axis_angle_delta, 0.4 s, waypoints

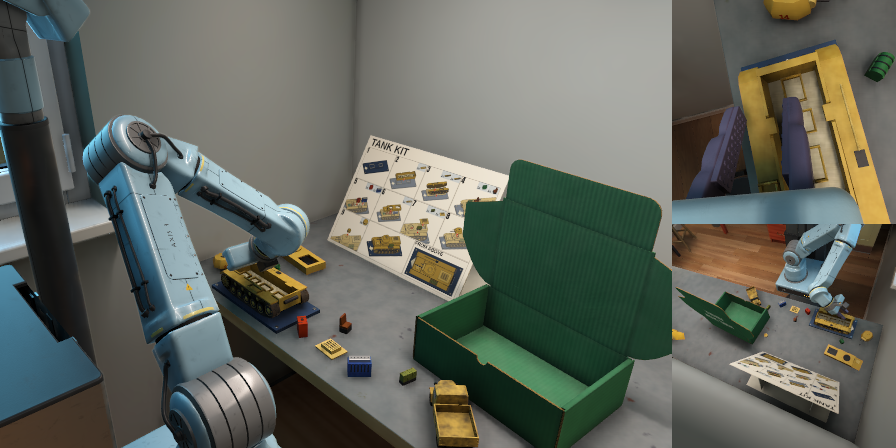R 372 394 85, 6 75 -66, 100 -8 0, 31. Camera -233 -529 663, 62 67 -41, 73 -68 1

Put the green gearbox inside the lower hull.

position: 6.2 1.1 1.5; rotation: -0.49 0.14 -0.86 26.1; gripper: 3.8
